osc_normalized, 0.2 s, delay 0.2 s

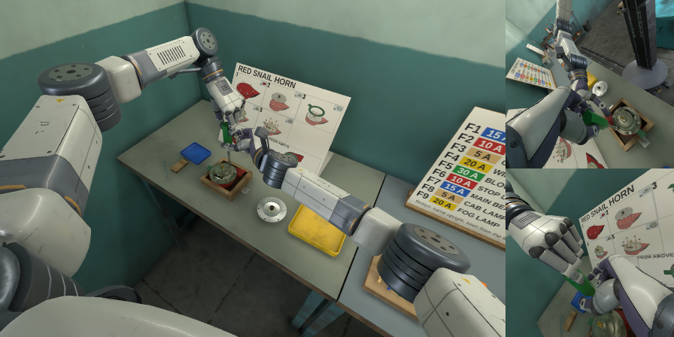R 598 323 164, -4 95 -31, 100 4 0, 23, tips 15 20 124, 15 73 126, 7 43 74, -10 40 66, -22 39 59. L 598 326 207, 0 0 -100, 39 92 0, 11, tips 15 -28 124, 16 -64 125, 7 -44 66, -10 -40 59, -21 -40 53. Base. Head 24 48. Camera 123 31 647, 61 27 -74, 41 -91 0

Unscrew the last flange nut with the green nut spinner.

[0.000, 0.000, 0.000, 0.000, 0.000, 0.000, 0.52, 0.000, 0.000, 0.000, 0.000, 0.000, 0.000, 0.000, 0.000, 0.000, 0.000, 0.000, 0.000, 0.000, 0.000, 0.000, 0.001, 0.005, -0.001, 0.003, 0.001, 0.626, 1.00, 0.001, -0.006, 0.002, 0.000, 0.000, 0.000, 0.000, -0.003, -0.010, 0.000, -0.005, -0.006, 0.000, 0.000, 0.000, 0.000, 0.000, 0.000, 0.000, 0.000]
